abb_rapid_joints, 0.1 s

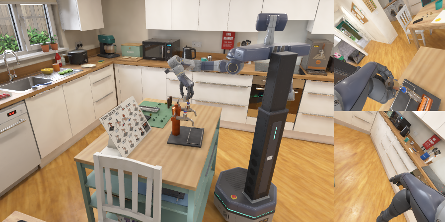R joints 95 24 -43 122 46 -105 -24, 330 -404 256, 0 0 -100, 100 0 0, 96, tips 15 -12 123, 21 106 124, 4 106 125, -13 107 122, -28 104 102. L joints 39 84 73 83 -119 -100 77, 53 587 346, 0 0 -100, 90 44 0, 25, tips 15 -26 124, 25 -66 125, 5 -67 125, -10 -43 56, -22 -41 51. Torso joints 688. Base. Camera -1195 1183 877, 85 -32 -42, -35 -94 0
T_ROB_R: MoveAbsJ [94.6,24.2,-43.1,122.4,45.9,-105.3,-23.7], vmax, fine, tool0;
T_ROB_R: g_MoveTo 96.0;
T_ROB_R: Set_thumb [15.0,-12.0,123.1];
T_ROB_R: Set_index [21.1,105.6,124.2];
T_ROB_R: Set_middle [4.0,106.3,125.3];
T_ROB_R: Set_ring [-12.5,106.7,121.6];
T_ROB_R: Set_little [-28.1,104.4,102.2];
T_ROB_L: MoveAbsJ [39.3,83.6,73.2,83.2,-118.9,-99.9,77.1], vmax, fine, tool0;
T_ROB_L: g_MoveTo 25.4;
T_ROB_L: Set_thumb [15.0,-26.2,124.3];
T_ROB_L: Set_index [24.8,-65.8,125.4];
T_ROB_L: Set_middle [5.3,-67.3,125.3];
T_ROB_L: Set_ring [-10.5,-42.7,55.9];
T_ROB_L: Set_little [-21.9,-41.4,50.7];
Set_torso [687.7];
Set_base [0.0,0.0,0.0];

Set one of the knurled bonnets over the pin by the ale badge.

T_ROB_R: MoveAbsJ [94.7,24.2,-43.1,122.4,45.9,-105.3,-23.7], vmax, fine, tool0;
T_ROB_L: MoveAbsJ [39.5,83.5,73.4,82.8,-118.8,-100.0,77.1], vmax, fine, tool0;
T_ROB_L: g_MoveTo 10.9;
T_ROB_L: Set_thumb [17.1,-47.0,117.9];
T_ROB_L: Set_index [22.7,-54.3,122.1];
T_ROB_L: Set_middle [5.3,-57.0,121.8];
T_ROB_L: Set_ring [-10.7,-42.9,55.6];
T_ROB_L: Set_little [-21.2,-40.6,51.1];
Set_base [0.1,-0.2,0.0];
